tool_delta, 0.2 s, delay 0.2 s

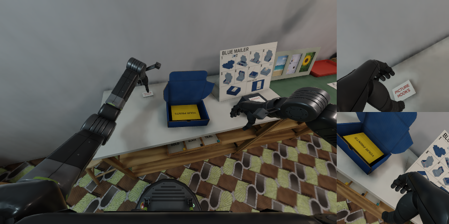R 317 420 285, 2 100 -7, -26 7 96, 60, tips 15 9 125, 21 84 125, 4 84 125, -13 85 121, -28 87 109. L -143 463 585, 10 100 3, 30 0 -95, 66, tips 15 -6 124, 21 -87 126, 4 -87 125, -13 -87 122, -27 -90 109. Base. Head 0 48. Camera 1359, 0 78 63, 100 0 0

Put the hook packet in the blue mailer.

R500500499500500500499t500500500i500500500m500500500r500500500l500500500 L500495510501500500499t500500500i500500500m500500500r500500500l500500500 B500500500 E500500
